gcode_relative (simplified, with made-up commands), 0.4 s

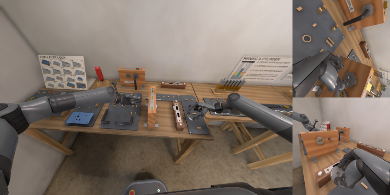R 472 -328 83, -18 58 -80, 90 42 11, 31, tips 16 21 124, 25 67 125, 6 69 125, -14 43 56. L 604 6 122, -10 -100 -1, -50 4 86, 37, tips 17 -20 123, 26 -74 124, 6 -73 125, -13 -40 67. Base. Camera 131 -6 610, 70 -5 -71, -7 -100 0

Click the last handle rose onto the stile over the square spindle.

T1 G91 G1 X13.1 Y14.6 Z4.1 A11.3 B7.3 C-7.5 S15.8
T2 G91 G1 X0.0 Y0.0 Z0.0 A0.0 B0.0 C0.0 S37.7
